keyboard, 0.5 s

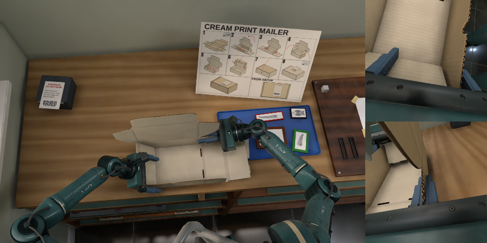R 68 1239 451, -96 26 -9, -9 -1 100, 2. L -94 1259 324, 65 76 6, 9 0 -100, 105. Base. Camera 1298, 0 92 39, 100 0 0

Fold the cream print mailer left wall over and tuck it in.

R> x2 L> a14 f9 s6 k1 j13 z4
